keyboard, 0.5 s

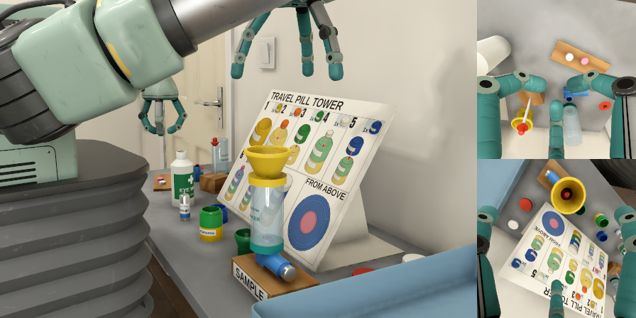R 79 16 659, 0 100 0, -59 0 81, 142, tips 0 -82 147, 71 41 147, -71 41 147. L -196 190 1124, 0 100 0, -89 0 45, 28, tips 0 22 133, 19 -11 133, -19 -11 133. Base. Camera 340, 0 22 98, 100 0 0

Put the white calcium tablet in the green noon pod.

L> a10 f89 w24 x1
